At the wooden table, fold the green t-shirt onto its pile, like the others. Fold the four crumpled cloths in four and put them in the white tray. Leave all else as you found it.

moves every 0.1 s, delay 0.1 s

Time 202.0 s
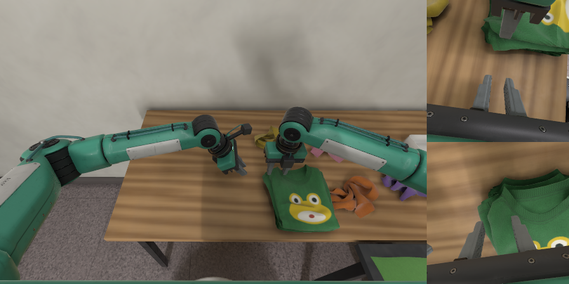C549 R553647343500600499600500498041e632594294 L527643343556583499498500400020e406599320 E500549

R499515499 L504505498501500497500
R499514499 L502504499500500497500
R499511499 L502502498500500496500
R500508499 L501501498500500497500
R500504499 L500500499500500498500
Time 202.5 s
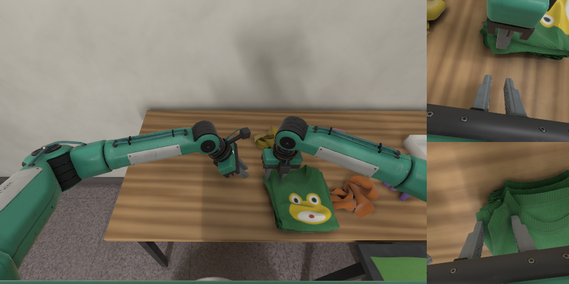C549 R553654343500600499600500498041e631597293 L528645342561579499498500400020e405603318 E500549

hold
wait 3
R500499499500500500493
R501499499500500500490
R502500500500500500490
R502500499501500500490
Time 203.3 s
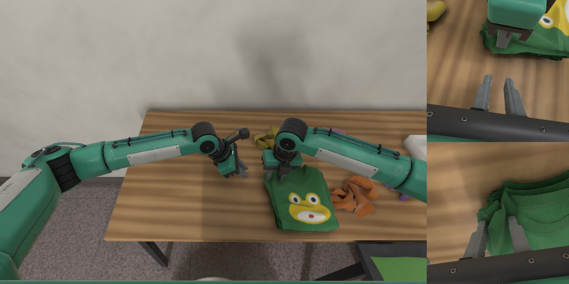C549 R554654343500600499600500498031e631597293 L528645342562579499498500400020e405603318 E500549

R502499499
R502499499500500500492
R502500499
R502500499500500500495
R502500499
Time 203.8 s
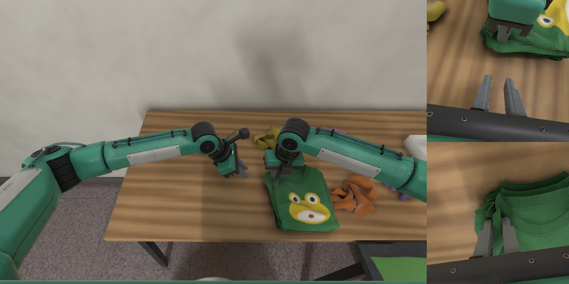C549 R555654343500600500600500498009e632596292 L528645342562579499498500400020e405603318 E500549

R502499499
hold
hold
R500500500500500500495
hold
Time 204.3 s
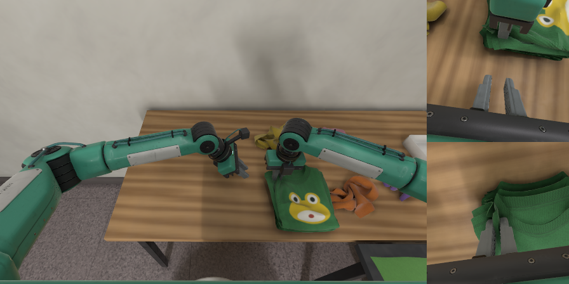C549 R556654343500600500600500498005e633596291 L528645342562579499498500400020e405603318 E500549

R501500499
hold
hold
hold
R500498499
R500496499
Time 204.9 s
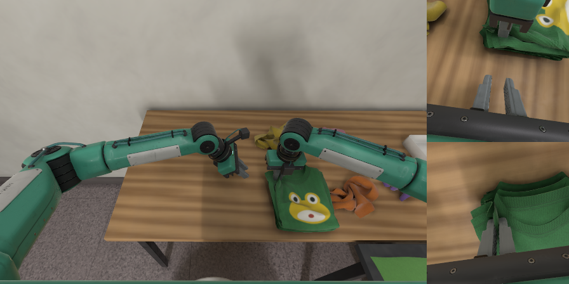C549 R556654343500600499600500498005e633596291 L528645342562579499498500400020e405603318 E500549

R501493498
R501491497
R501489497
R501487496
R502486496
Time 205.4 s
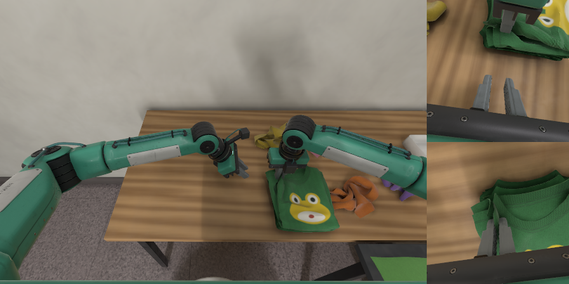C549 R557650342500600500600500498005e634594290 L528645342562579499498500400020e405603318 E500549

R502486496
R502486497
R502486497
R501487497
R501489497
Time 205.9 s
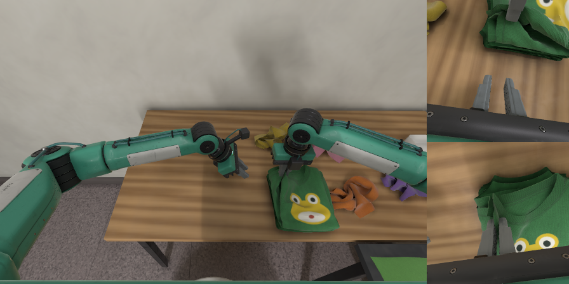C549 R558643340500600500600500498005e636592290 L528645342562579499498500400020e405603318 E500549

R500492497
R500495498
hold
hold
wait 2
R500501499
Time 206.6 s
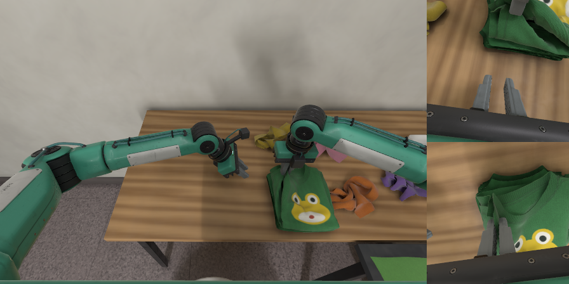C549 R559641340500600500600500498005e637591290 L528645342562579499498500400020e405603318 E500549

R502503500
R504507501
R505509502
R504510502
R503509501500500499500
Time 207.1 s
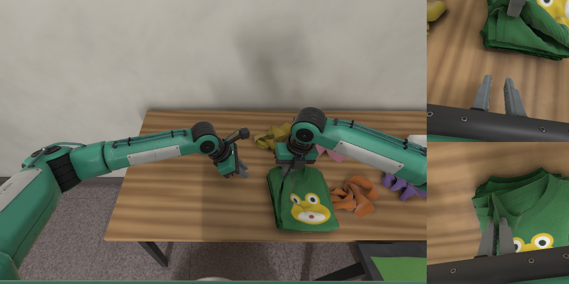C549 R561644341500600499600500498005e637592288 L528645342562579499498500400020e405603318 E500549

R501509501501500497500
R498509501501500494500e492501510
R496508501500500493500
R496507502500500492500
R496508501500500492500
